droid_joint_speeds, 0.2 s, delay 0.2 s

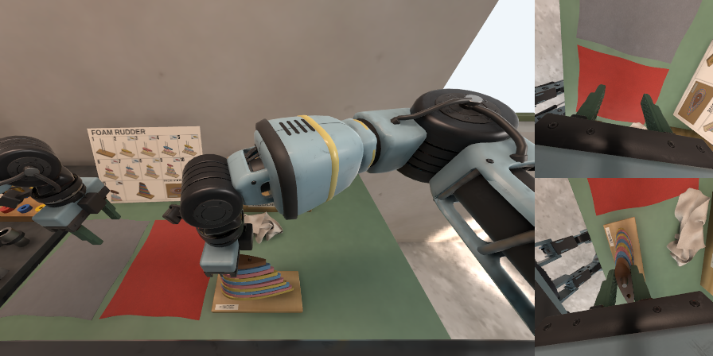R joints 120 1 -95 109 99 -82 17, 309 69 216, -1 0 -100, 100 -1 -1, 23. L joints 133 77 -117 117 -87 84 -52, 399 402 196, 1 -1 -100, 100 0 1, 59. Torso joints 465. Base. Head 0 43. Camera 159 0 588, 73 0 -68, 0 -100 0

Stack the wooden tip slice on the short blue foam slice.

[0.00, 0.00, 0.00, 0.00, 0.00, 0.00, 0.00, 0.54, 0.00, 0.00, 0.00, 0.00, 0.00, 0.00, 0.00, 0.46, 0.000, 0.000, 0.000, 0.00, 0.00, 0.00]
